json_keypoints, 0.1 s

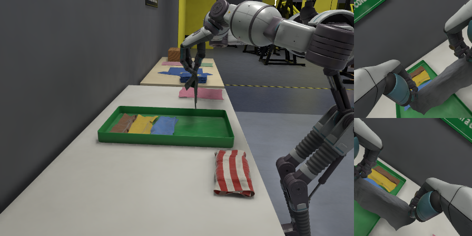R 668 104 259, 0 -1 -100, 100 5 0, 0, tips 22 48 154, 29 66 155, 6 61 155. L 667 306 259, 0 0 -100, -100 3 0, 0, tips 22 -46 153, 30 -64 155, 6 -61 154. Base. Camera 637 1586 465, 7 -95 -32, -100 -8 2
{"right": {"points": [667.7, 105.4, 378.8, 658.0, 104.0, 258.7, 678.0, 105.0, 258.8], "thumb": [21.9, 47.8, 154.2], "index": [29.2, 65.9, 155.2], "middle": [6.2, 61.0, 154.6]}, "left": {"points": [667.1, 306.2, 379.0, 656.9, 306.0, 259.0, 676.9, 305.4, 258.9], "thumb": [21.7, -46.2, 153.2], "index": [30.1, -63.7, 155.1], "middle": [6.4, -61.3, 153.9]}, "base": [0.0, 0.0, 0.000]}

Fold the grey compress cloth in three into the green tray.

{"right": {"points": [657.8, 147.8, 371.1, 647.9, 146.7, 251.1, 667.9, 147.7, 251.1], "thumb": [23.0, 70.0, 146.4], "index": [28.8, 51.7, 149.4], "middle": [6.6, 54.7, 151.1]}, "left": {"points": [657.4, 349.0, 371.7, 646.9, 348.9, 251.8, 667.3, 348.3, 251.7], "thumb": [23.4, -64.3, 146.8], "index": [29.0, -49.9, 149.4], "middle": [6.6, -56.6, 151.2]}}
